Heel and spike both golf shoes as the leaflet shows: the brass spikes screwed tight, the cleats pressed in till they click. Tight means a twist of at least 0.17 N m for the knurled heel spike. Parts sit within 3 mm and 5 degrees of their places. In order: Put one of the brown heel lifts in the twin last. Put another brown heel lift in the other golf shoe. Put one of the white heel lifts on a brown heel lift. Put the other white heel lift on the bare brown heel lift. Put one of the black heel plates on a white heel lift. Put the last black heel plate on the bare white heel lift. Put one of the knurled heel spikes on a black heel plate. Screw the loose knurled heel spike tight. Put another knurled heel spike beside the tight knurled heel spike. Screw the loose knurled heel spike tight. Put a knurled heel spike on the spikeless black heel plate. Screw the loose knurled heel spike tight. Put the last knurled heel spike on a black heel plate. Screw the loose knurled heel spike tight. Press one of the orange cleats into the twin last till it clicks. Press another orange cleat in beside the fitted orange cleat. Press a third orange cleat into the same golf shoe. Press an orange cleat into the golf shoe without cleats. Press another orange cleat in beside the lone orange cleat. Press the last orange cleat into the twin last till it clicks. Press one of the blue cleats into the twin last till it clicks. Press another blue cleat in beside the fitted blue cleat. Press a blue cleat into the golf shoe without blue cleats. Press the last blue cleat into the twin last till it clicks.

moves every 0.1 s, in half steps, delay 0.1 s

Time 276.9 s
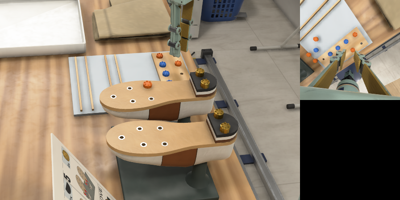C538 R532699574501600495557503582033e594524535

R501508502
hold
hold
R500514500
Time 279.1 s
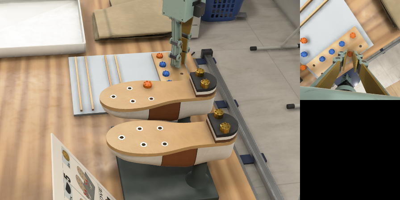C538 R533711576500600500556500583020e587528539

R496446487500498500500
R484428459500496500500
R469432433500494500500
R459436409499492498500
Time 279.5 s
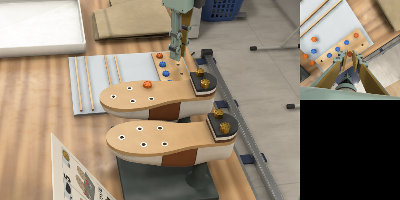C538 R531700570499600500555500583020e593524533

R455442397499492498500
R453448392497490499500
R453450392496488500500
R454448394494488501500
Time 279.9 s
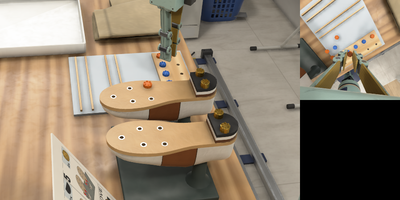C538 R522688549500600503550497587020e597519518

R453448392494488501500
R454448394494488501500
R454448394494488501500
R454450394494488501500
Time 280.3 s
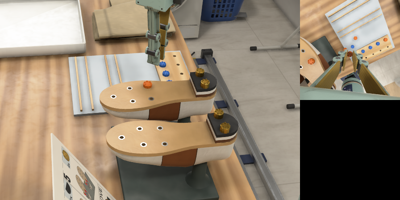C538 R512677527500600503542498591020e600516506

R451452393494490501500
R453462396496492500500
R455474402496492500500
R462490414494494501500
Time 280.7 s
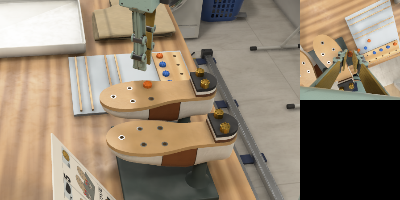C538 R503667506500600503536498593020e600516497

R470502430494496501500
R479514453
R487520473
R495516489
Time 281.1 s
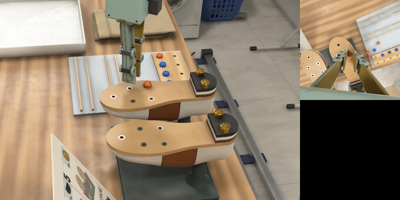C538 R497668493501600501533499594020e595517492

hold
hold
hold
R497502499
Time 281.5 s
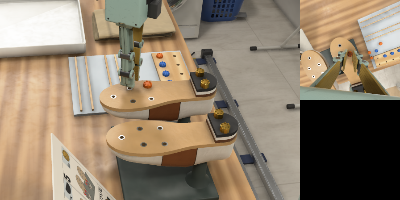C538 R497670493500600500533500594020e594518492

R498504501
R500508500
R500510500
R500512500
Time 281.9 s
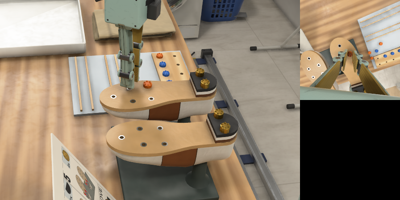C538 R497671493500600500533500594020e593518492

R500512500
R500512500
R500512500
R500510500
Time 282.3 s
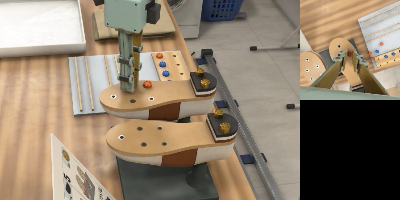C538 R497673493500600500533500594020e592519492

R500510500
R500514500
R500520500
R500520500
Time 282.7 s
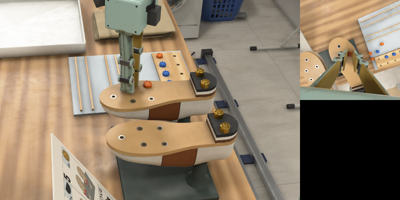C538 R497674493500600500533500594020e592519492

hold
R500518500
R500514500
R500510500
R500504500
R500500500
R500496500
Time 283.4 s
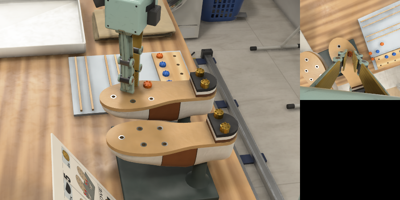C538 R497674493500600500533500594020e592519492

R500494500
hold
hold
R500500500
hold
hold
hold
R500500500500500500513
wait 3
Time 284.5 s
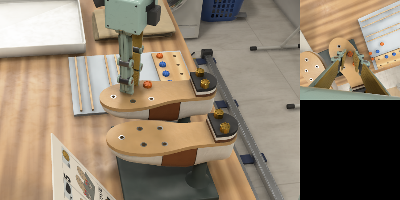C538 R497674493500600500533500594033e592519492

hold
hold
R498470505
R495444516
R490450552
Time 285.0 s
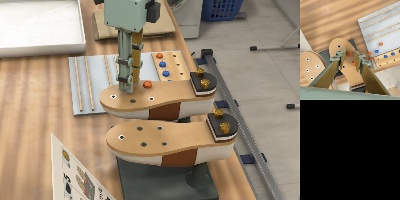C538 R496670493500600500533500594033e593518492

R487488587
R505528600
R532556587
R551580566
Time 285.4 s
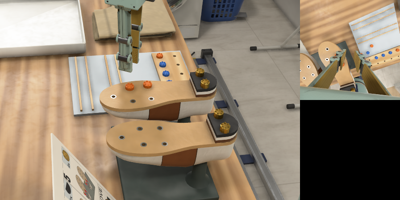C538 R496669509500600499533501594033e594518498

R559594551
R559594538
R554592531
R542580526
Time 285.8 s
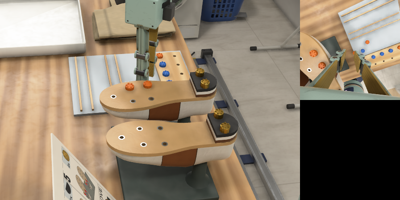C538 R508688519500600498534502594033e591520504

R532566520
R520548513
R513536507
R505520502502498499500
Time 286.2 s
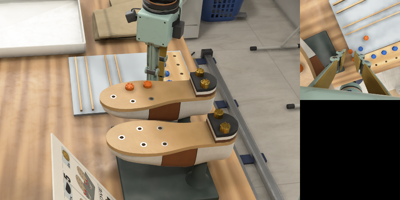C538 R513701523500600499534501594033e585523508

R503508501
R500500500
hold
R500502500
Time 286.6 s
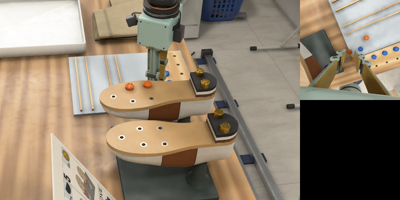C538 R514702523500600500533500595033e583524508

R500512500
R499524498
R499532498
R500532500
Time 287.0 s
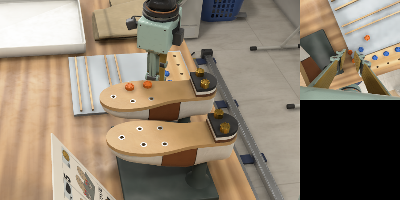C538 R514706523500600500533500595033e581525508

R500526500
R500518500
R502512499
hold
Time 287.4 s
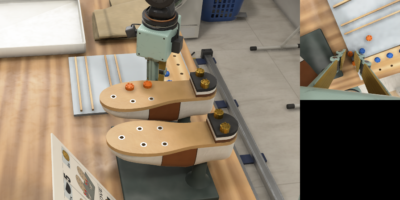C538 R514711523500600500533500595033e577527509

R500502500
hold
R500500500500500500477
hold
R500500500
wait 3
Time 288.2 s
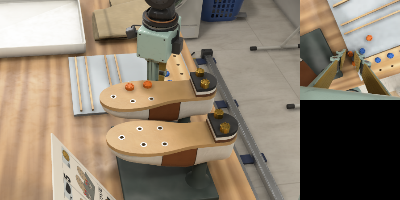C538 R514711523500600500533500594033e577527509

hold
hold
hold
hold
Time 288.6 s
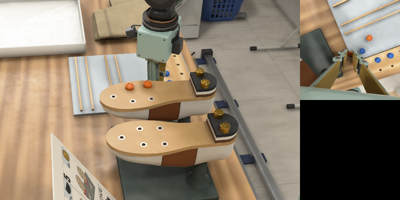C538 R514711523500600500533500594020e577527509

hold
hold
R497472499
R488442495
R468418485
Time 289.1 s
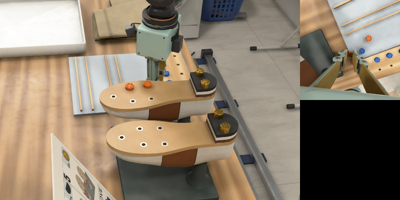C538 R513708523500600500533500594020e578527509

R438416475
R418416465
R408418459
R406422455
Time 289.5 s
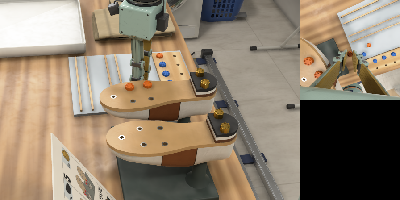C538 R501690517500600501533499594020e584523504

R408422450
R414426436
R429432421
R469446411
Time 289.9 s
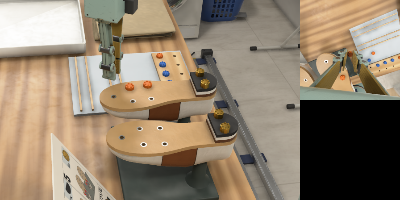C538 R483674506501600501533499594020e581524499

R507458407
R532478417
R537494435
R528512457
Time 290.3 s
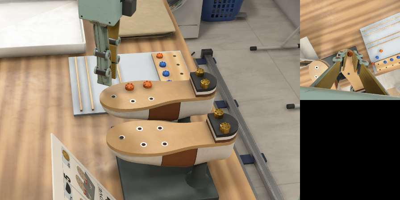C538 R484667488499600502533499594020e585522490

R517518476
R506516490
hold
hold
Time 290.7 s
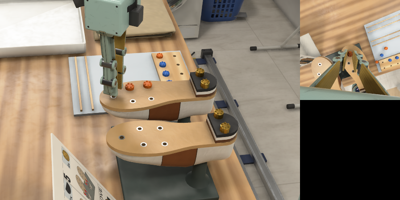C538 R487670484500600500533500594020e587521488

hold
R500502500
R500504500
R500508500
R500510500
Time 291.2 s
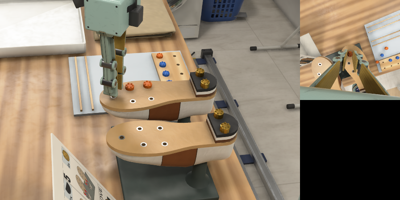C538 R487670484500600500533500594020e586521488

R500510500
R500510500
R500510500
R500512500
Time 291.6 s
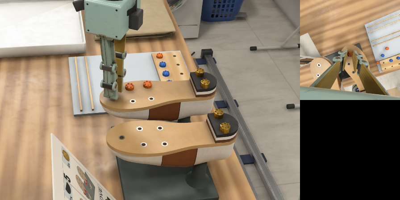C538 R488672484500600500533500594020e585522488

R500512500
R500512500
R500514500
R500518500
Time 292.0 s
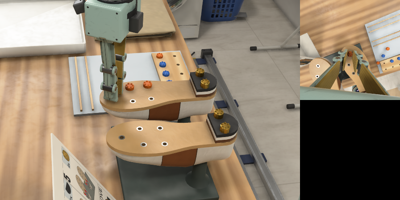C538 R487674484500600500533500594020e585522488

R500520500
hold
R500518500
R500514500
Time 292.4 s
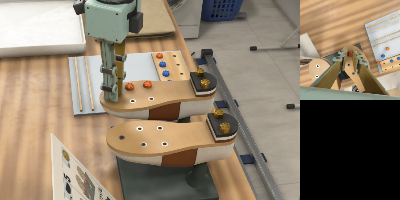C538 R487674484500600500533500595020e584522488

R500508500
R500504500
R500500500
R500496500
R500494500
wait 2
R500500500500500500500
hold
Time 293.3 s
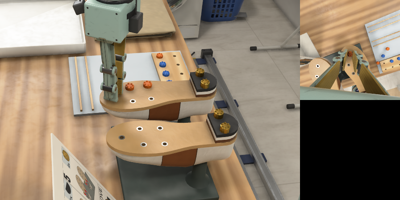C538 R487674484500600500532500595020e584522488

hold
hold
R500500500500500500513
hold
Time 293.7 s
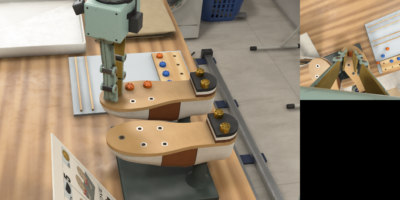C538 R487674484500600500532500595020e584522488

hold
hold
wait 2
R502470508498502501500
R506444521
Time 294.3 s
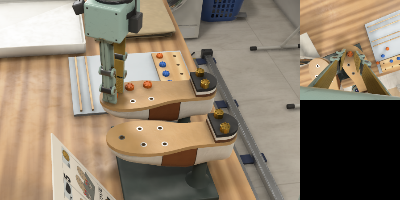C538 R487674484501600500532499595033e584522488

R516448559
R523480591500500500500
R528512614
R529530615
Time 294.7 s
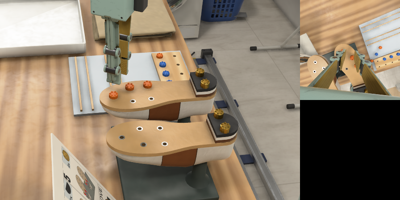C538 R490666494500600499533501594033e591519493

R526554610
R526572601
R525580595
R523584591
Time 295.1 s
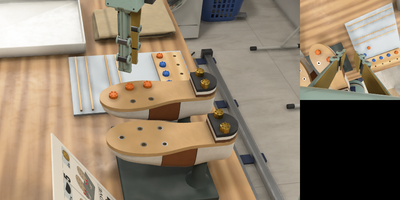C538 R496675517500600498533502594033e589520503

R523580587
R522574581
R518566567
R513558554
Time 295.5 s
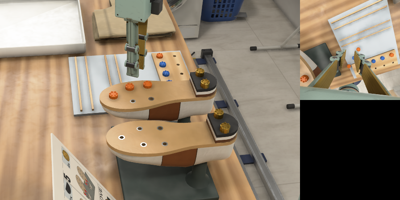C538 R500691535500600498533502594033e582525513

R508548534
R505538520
R501522506
R501506502
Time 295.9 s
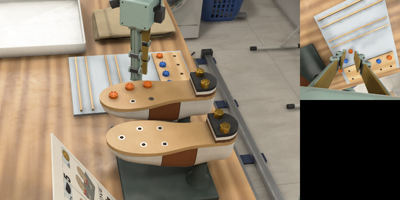C538 R502702543500600498533501594033e577529519

hold
hold
R500514500
R500526500
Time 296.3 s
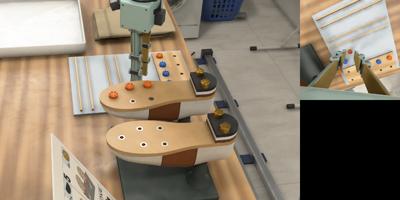C538 R502702543500600500533500594033e576529519

R500534500
R500530500
R500524500
R500520500
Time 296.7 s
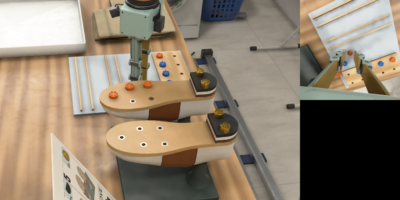C538 R502708543500600500533500594033e572532520

R500512500
R500506500
hold
R500500500500500500477
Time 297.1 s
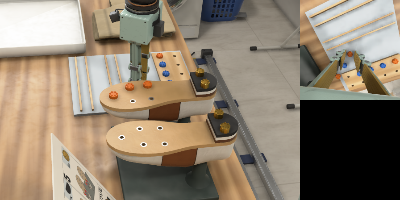C538 R502711543500600500533500594033e570533521

hold
hold
hold
hold
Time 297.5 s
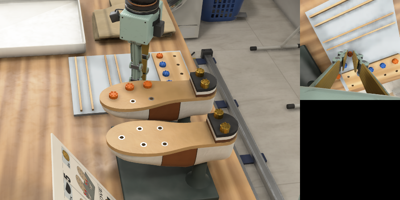C538 R502711543500600500533500594021e570533521

hold
hold
hold
R500472496
R501442488
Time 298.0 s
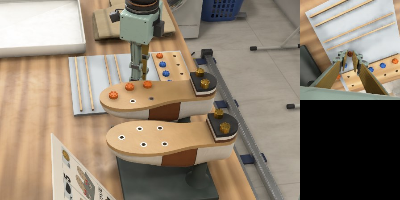C538 R502711543500600500533500594020e570533521

R507414465
R509410442
R513408420
R513408409
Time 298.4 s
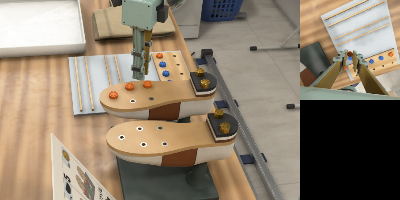C538 R503694535499600501533500594020e581525514

R514410406
R515410405
R514414403
R515418401
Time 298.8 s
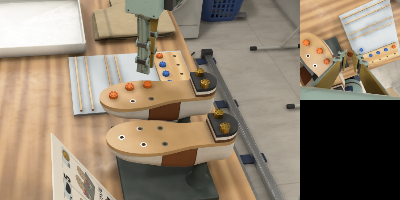C538 R506675516499600502533499594020e597517502

R515438392
R518462379
R517488373
R520502369
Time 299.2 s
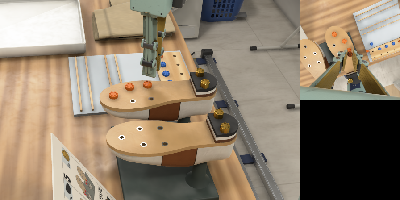C538 R510663493499600502533498594020e608513493

R520510369
R520512369
R519512377
R518510384
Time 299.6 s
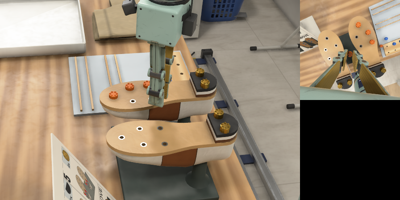C538 R514665466499600503533498594020e609513484

R515512401
R512514420
R506520445
R504520467
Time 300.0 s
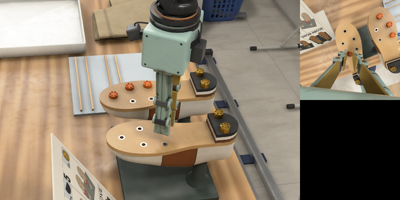C538 R517667447500600502533498594020e608513476

R502516486
hold
hold
R500500500
